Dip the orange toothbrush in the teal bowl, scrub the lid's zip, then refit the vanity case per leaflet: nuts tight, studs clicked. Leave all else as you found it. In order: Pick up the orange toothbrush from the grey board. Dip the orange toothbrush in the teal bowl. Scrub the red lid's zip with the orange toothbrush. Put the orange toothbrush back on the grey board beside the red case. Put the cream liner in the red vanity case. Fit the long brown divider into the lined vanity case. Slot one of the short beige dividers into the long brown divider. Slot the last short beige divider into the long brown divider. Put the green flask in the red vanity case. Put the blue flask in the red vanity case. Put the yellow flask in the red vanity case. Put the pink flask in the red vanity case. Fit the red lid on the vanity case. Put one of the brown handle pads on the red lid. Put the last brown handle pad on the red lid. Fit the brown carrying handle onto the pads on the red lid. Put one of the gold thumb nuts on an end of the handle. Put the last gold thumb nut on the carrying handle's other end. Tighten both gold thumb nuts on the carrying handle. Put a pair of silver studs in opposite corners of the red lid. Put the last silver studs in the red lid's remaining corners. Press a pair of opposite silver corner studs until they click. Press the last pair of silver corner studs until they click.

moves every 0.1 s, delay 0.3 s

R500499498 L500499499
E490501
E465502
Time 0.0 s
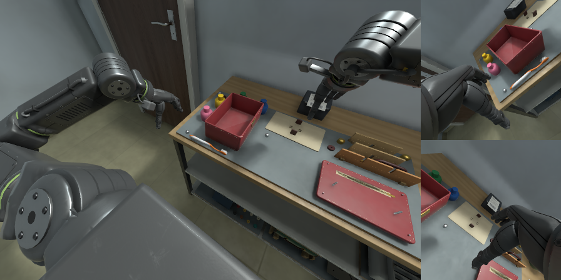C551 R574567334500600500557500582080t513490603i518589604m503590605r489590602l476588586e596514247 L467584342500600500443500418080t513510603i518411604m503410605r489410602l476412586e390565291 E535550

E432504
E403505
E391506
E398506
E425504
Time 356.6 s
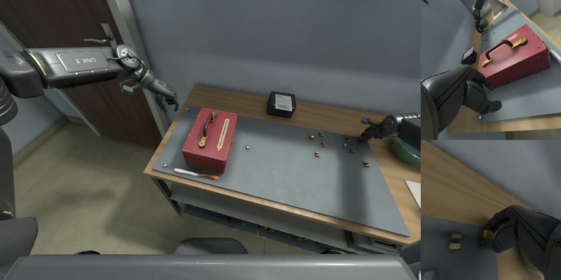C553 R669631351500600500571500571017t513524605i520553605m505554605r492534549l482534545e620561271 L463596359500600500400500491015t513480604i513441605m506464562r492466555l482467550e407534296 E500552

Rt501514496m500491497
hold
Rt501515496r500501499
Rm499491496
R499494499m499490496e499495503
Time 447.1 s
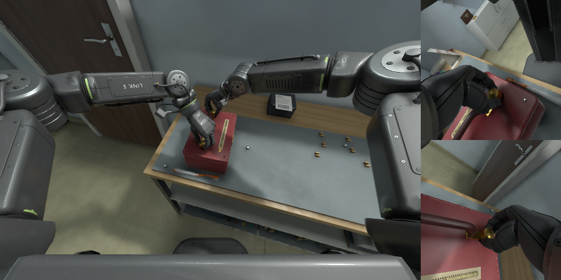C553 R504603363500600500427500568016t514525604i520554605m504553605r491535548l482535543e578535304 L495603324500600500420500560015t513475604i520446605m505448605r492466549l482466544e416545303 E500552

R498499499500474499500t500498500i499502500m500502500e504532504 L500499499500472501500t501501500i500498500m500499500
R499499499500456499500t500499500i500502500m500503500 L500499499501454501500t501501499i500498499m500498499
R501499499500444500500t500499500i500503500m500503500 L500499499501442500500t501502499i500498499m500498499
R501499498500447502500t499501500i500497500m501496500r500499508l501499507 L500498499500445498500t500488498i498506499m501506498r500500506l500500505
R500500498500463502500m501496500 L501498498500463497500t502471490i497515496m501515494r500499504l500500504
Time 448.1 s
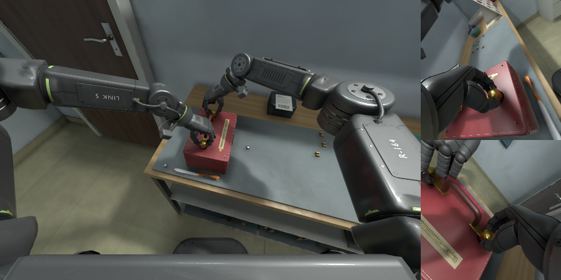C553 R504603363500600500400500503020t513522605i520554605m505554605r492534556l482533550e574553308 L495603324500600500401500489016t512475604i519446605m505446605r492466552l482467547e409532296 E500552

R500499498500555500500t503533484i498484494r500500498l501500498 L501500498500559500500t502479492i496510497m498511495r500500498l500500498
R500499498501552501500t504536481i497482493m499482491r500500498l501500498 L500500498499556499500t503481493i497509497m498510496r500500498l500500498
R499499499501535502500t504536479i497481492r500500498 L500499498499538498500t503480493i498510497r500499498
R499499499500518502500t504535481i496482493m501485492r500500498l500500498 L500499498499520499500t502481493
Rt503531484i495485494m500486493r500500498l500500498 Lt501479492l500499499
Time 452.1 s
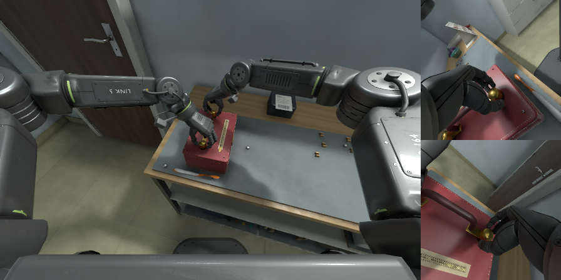C553 R504603363502600500405502532031t516517604i519562605m501559605r492533551l482533546e579545306 L494603325499600500402499519032t517483604i520437605m504439605r492465548l482466543e410541299 E500552

Rl500500501 Lr500500502l501501503
R500500499r499501503l501500503 Lm500500501
Rt500503500i500498500m501499500 Lt499498500i500502500m500501501r500500503l500500501
Rt500506500i500495500m501496500 Lt500495500i500505500m500504500r500500502
Rl500500501 Lt500495500m500505500
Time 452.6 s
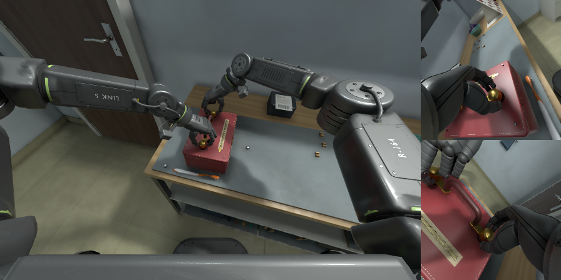C553 R504603363500600500400500501028t513519605i520560605m505559605r492533553l482533547e573552308 L494603325500600500401500488028t513481604i520440605m505440605r492466553l482467549e409531296 E500552

Rt500506500i500495500m500496500 Lt500495500i500505500m500505500
Rt500500499i500499500m500496500 Lt499500500i500502500
Rt501516495i499493498m499494498r500500499l500500499 Lt501487496i499506498m500505498r500500499l500500499
Rt503532485i498485494m499487493r500500497l500500498 Lt502477491i498511496m500509495r500500497l500500498
Rt505538480i497481492m499483491l501500498 Lt503472488i498513495m499511494l501500498
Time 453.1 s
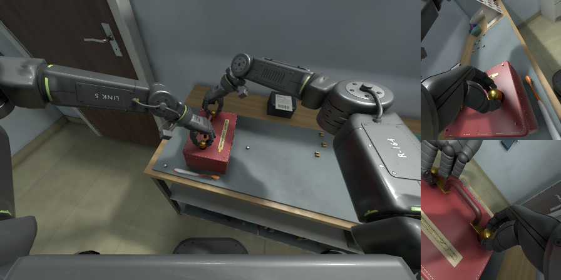C553 R504603363500600500400500502020t513523605i520555606m506556605r491534556l482533550e573552308 L494603325500600500401500488020t513478605i520444606m505445605r492466555l482467550e409531296 E500552

R500499499500502500500t505536481i497482493m499484492l501500498 L501499498500502500500t503470487i498515495m499513494l501500498
R499499499500512500500t504533484i497484494m499486494r500500498l501501498 L501499499500512500500t503471487r500500498l501500498
R499499499501524500500t504535482i497482493m499485493r500500498 L501499499500524500500t504467483i497517493m500516492r500500498
R499499499501534500500t505536481m500485493r500500498l500500498 L500499499500534500500i497517493r500500498l500500498
R499499499501538500500t506534483i497483494m501486494r500500498l500500498e514474494 L500499499500538500500t502468484m500514493r500500498l500500498
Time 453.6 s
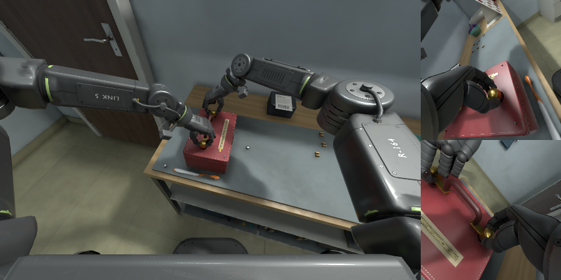C553 R504603363500600499400500503015t513526604i520554605m504554604r491534553l482533548e573552308 L494603324500600500401500490016t513475604i520446605m505446605r492466553l483467548e409531296 E500552

R499499499500540501500t506530486i497486495m501489495r500500498 L500499498500540500500r500500498
R499499499500538501500t505528488i497487495m501491496r500501498l500500498e498463496 L500499498500539499500
R500499499500528501500t505524490i496489496m501492496r500501498l500501498 L501499497500529499500t495470486i499517494m500511495r500499498l500499499
Rt504522492i497490497m501494497r500501498 Lt494472487i499516494m500510495l500499499
Rt504520493i497491497 Lt494473487i499515494m500509495l500499499
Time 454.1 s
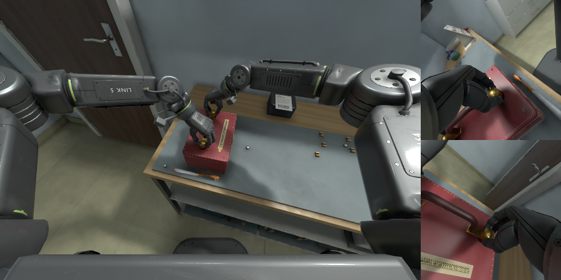C553 R504603363501600500413501550014t512526604i522553605m504552604r492534550l482534545e579544305 L494603325499600500407499538015t519474604i518446605m505448604r492466550l482467545e411541299 E500552

R499498499501502500500m500494498r500501499 L500499498t494474489i499514495m500509496r499499499l500499499
Rt504519493l500501500 Lt495475489i499513495m500509496
Rt504522492i497489496m500493497r500501499
Rt505524491i497488496m500492497
Rt505526489i497487495m500491495
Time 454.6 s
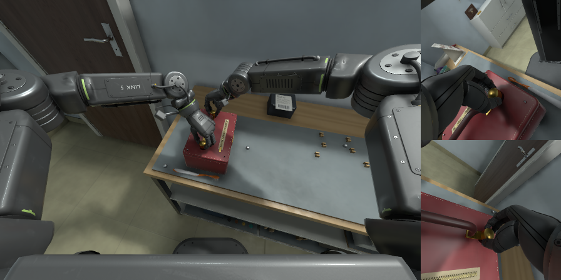C553 R504603363500600500424500565016t512525604i521554605m505553604r492535548l482535543e578536304 L495603324500600500416500555016t516475604i519446605m505447604r492465548l482466543e415545302 E500552

Rt503515495i499493498m500495498 Lt496485495i500508498m500505498
Rt500501500i500499500m500499500 L500498499t500499500i500501500m500501500
R500498499500501500500t500499500i500501500m500501500 L501498499500501500500t500501500i500499500m500499500
Rt500499500i500502500m500502500 Lt500501500i499498500m500498500
R500499499500492500500t500499500i500502500m500503500 L500499499500492500500t499501500i500498500m500498500
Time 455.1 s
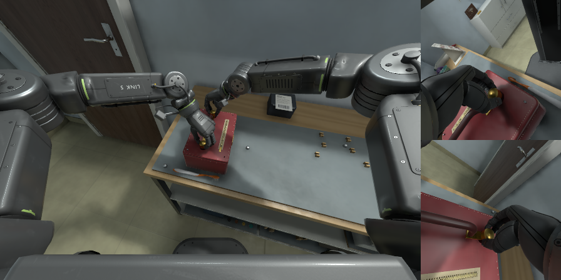C553 R504603363500600500425500566016t512525604i520554605m505553604r492536547l482535543e578536304 L495603324500600500416500554016t516475604i519445605m505447604r491465547l482465543e415545302 E500552

R500499499500473499500t500498500i500502500m500503500 L500499499500473501500t499502500i500497500m500497500
R500499499500456499500t501492500i500507500m500508500r500500501l500500501 L500499499501456501500t498508500i500493500m500493500r500500501l500501502
R501499499500445500500t501491499r500498505l501497503 L500499499501445500500t498507500i500495500r500501503l500501503
R501500498500449502500t501498500i500501500m501501501l501498503 L499499499500450499500t498501500i501500500m501498500l500501502
R500500498500466502500t500502500r500499503l501498503 L500499498500468498500t498498500r500501506l501501504
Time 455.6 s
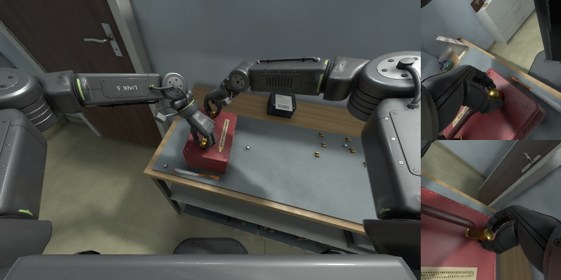C553 R504603363501600500415501553023t512521605i520557605m505557605r492536547l482535543e579539305 L495603325499600500408499540023t516479604i519442605m505444605r491465547l482465543e413543301 E500552

Rt500504500r500500502l500500504 L500499498500485498500
R500500499m500499500r500500502 Ll501500503
Lr500500502
Rr500500502 Ll500500501
Rt500504500i500495500m500494500r500500502l500500501 Lt499495500i500504500m500504500l500500501
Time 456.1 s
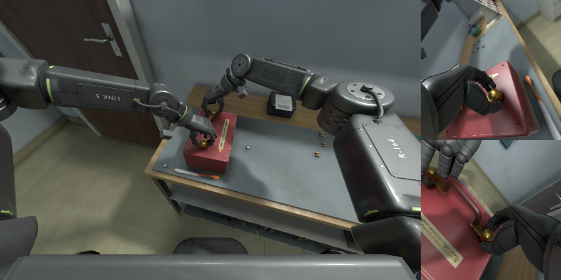C553 R504603363500600500400500502029t512518604i520560605m505559606r492534552l482533548e573552308 L495603325500600500401500489028t513482604i520441605m505440605r491466554l482467548e409532296 E500552

hold
Rt500504500i499495500m500494500 Lt500495500i500504500m500504500
Rt500504500i499496500m500499499 Lt500496500i500504500m500504500
Rt500504500i500499500m500499499 Lt501494499i499502500m500502500
Rt501514496i499492498m500491497l501500499 Lt503477491i498511496m499509496r500500498l500500499
Rt503530487i498484494m499483493r500500497l501500498 Lt505463480i497519492m499516491l500500498
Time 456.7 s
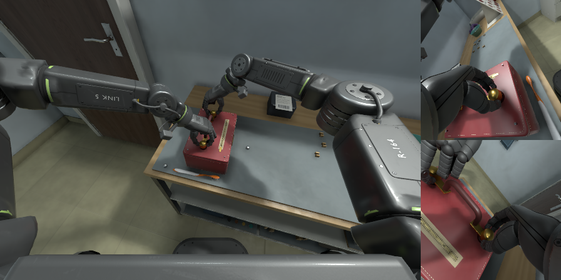C553 R504603363500600500400500502021t513522604i520555606m505555606r492534555l482533550e573553308 L495603325500600500401500488021t512478605i520444605m505444605r491466555l482467550e409531296 E500552

Ri497483494 Lt506461477i497520491m499518490r500500497l501500498
R500499498500505500500t503528488l500500498e502496500 L501499499500506500500t507461477i497521491m499520490l501500498
R500499498500517500500t503525490i497485495m500486494r500500498l500500498e510489497 L501499498500518501500t506463479m498518491r500500498l501499498e499509503
R500499499500529500500t503523491i499486495m500488495r500500498 L501499498500529501500t506465481i499520492m498517492r500500498e503528509
R501499499500537500500t504522492i499488496r500500498l501500498 L501500499500536500500t505468484i500518494m501514494r500500498l500500498
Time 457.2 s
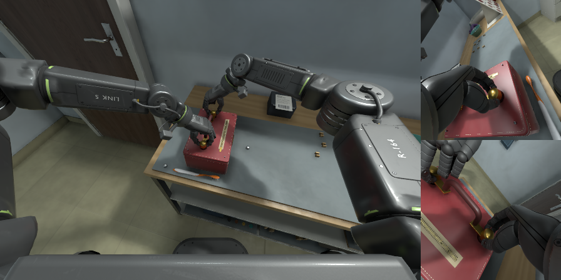C553 R504603363500600500400500502016t512525604i520554605m505552605r492534553l482533548e573553308 L495603325500600500401500488015t512474604i519446605m506447604r491466553l482467548e409532296 E500552

R501499499500539501500t505520493i499490497m498489496r500500498 L501500499500539500500t503471487i500516495m501511495r500500498l500500498
R500499499501540501500t506517494i498492497m499491496r500500498l500500498 L500500498500540500500t499475489i499514495m502507497r500500498
R500499499501534501500t506516495i498493498m499492497r500500498e495465496 L500499496499534500500t494480492i500513496m501504498r500499498l500500498
Rt505514496i498494498m500494498r500501498l500500498 L500499496499522500500t491483494i500511497m501501499r500499498l500499498
R500499498500510500500l500501499 Lt489485495
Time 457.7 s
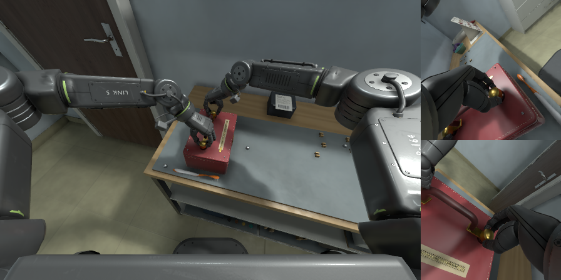C553 R504603363501600499408501540015t510524604i521552605m506552605r492534550l483533546e579545306 L495603325500600501404500526014t518474604i519444605m504450604r492466550l482466545e410541299 E500552

R499499498500503500500t503516496i498493498l500501499 Lt490485495r500499499
Rt503517495i498492497m500493497r499501499 Lt491484494i499512496
Rt504519494i498491497l500501499 Lt494481493i499513496m501504499r500499499
Rt503515496i499493498m500494498 Lt495483494i499511497
R500499498t501506499i500497499m500498499r501500500 L499499497500501500500t498493498i500504499m500501499
